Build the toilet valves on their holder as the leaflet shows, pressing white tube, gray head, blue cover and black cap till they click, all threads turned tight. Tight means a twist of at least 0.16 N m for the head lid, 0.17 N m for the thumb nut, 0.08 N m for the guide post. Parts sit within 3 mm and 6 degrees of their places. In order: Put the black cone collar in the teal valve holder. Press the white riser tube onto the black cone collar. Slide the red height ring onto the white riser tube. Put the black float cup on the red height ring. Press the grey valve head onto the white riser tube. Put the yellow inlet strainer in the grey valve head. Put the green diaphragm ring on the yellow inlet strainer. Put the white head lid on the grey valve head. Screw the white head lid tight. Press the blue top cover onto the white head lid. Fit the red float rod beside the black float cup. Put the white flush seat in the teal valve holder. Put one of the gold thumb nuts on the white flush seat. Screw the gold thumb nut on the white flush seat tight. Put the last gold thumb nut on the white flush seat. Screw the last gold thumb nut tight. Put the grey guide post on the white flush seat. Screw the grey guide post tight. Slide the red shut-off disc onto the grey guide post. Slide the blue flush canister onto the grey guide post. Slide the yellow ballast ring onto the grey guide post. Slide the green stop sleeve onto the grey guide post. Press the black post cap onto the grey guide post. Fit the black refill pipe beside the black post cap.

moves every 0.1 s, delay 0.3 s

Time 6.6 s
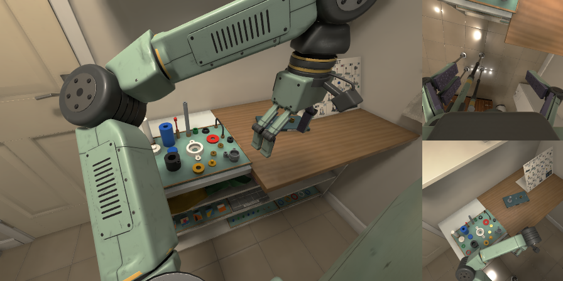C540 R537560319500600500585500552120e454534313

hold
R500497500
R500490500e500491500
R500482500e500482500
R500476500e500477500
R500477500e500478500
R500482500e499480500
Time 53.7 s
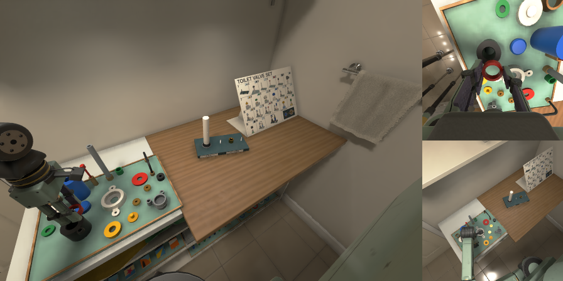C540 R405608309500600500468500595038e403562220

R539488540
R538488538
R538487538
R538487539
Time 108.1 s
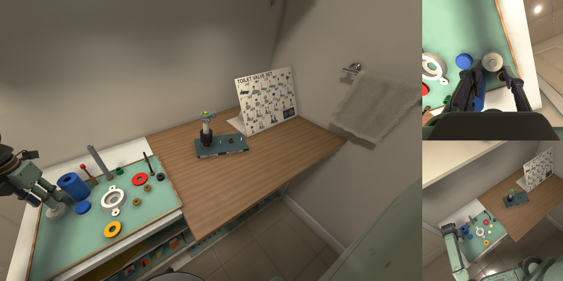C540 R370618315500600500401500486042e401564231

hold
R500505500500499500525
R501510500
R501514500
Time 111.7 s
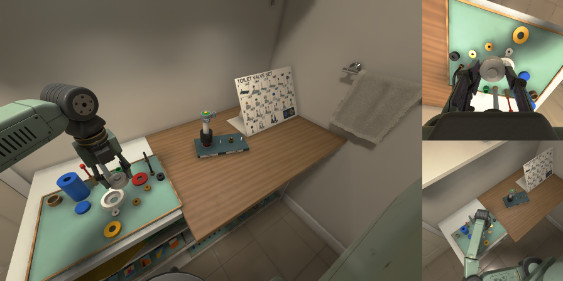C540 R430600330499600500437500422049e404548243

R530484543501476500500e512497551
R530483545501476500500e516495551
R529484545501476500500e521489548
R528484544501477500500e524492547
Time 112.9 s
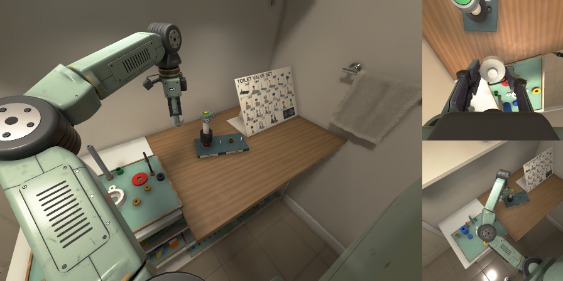C540 R469579382499600499531499405049e433540303

R539491521501488501500
R533497515501491501500
R520506508501495500500
R509512504
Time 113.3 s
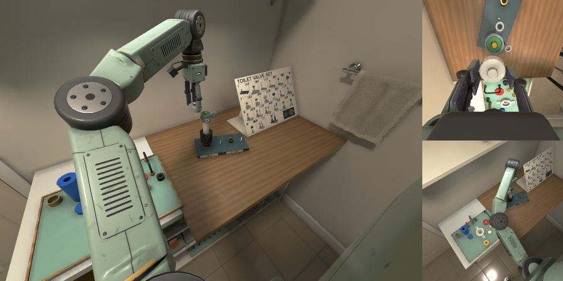C540 R486574394499600499552500414049e452539315

R502510501
R500504500
hold
R500500500500500500500
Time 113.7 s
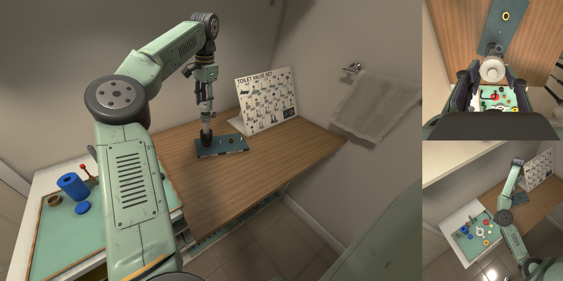C540 R491577397499600500556500417049e456540318

R500501500
R500505500
R500509500
R500511500
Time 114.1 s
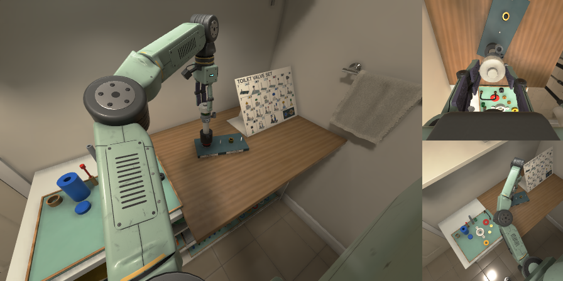C540 R491577396499600500556500417049e455540317

R500510500
R500506500
hold
hold
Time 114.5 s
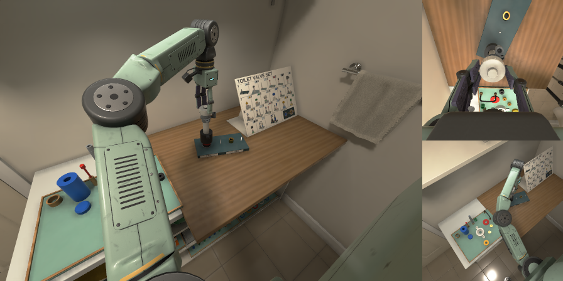C540 R492581396499600500555500417049e454542318

hold
R500503500
R500505500
hold
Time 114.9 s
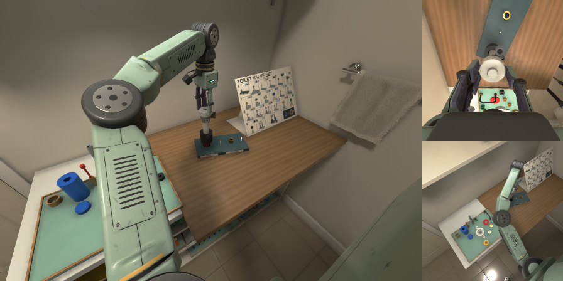C540 R492582397499600500555500417049e454542318

R500501501500502500500
R500501501500511500500
R500501500500523500500
R500501500500539500500
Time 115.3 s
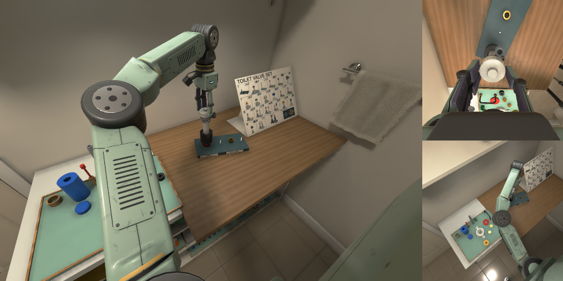C540 R492583397499600500555500416049e453542318

R500501500500551500500
R500501500500556500500
R500501500500558500500
R500501500500557500500
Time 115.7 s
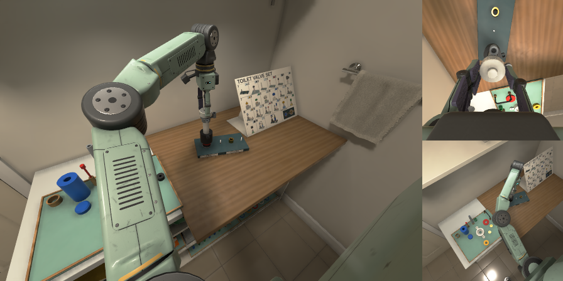C540 R492583397499600500508500400049e452544318

R500501500500558500500
R500501500500558500500
R500501500500557500500
R500501500499557500500
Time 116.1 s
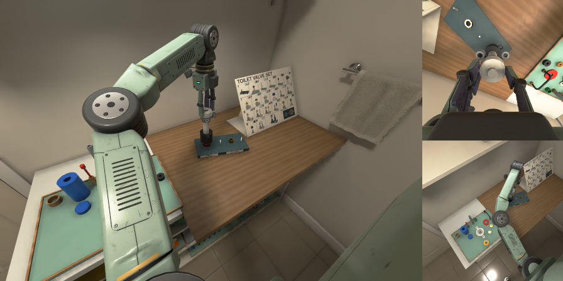C540 R491583397500600501432500426049e451547319

R500501500499557500500
R500501500500557500500
R500501500500556500500
R500501500500557500500
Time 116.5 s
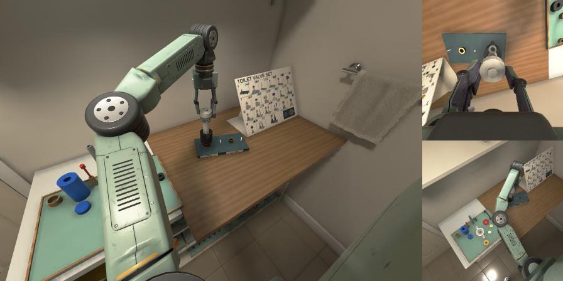C540 R492583397500600500400500501049e451549320

R500501500500558500500
R499501500500558500500
R499501500500558500500
R499501500500557500500
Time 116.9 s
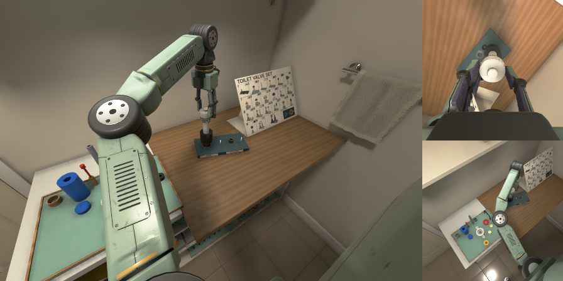C540 R492583397501600500431500573049e451551321

R499501500500557500500
R499501500500557500500
R499501500500557500500
R499501500500557501500e501497500
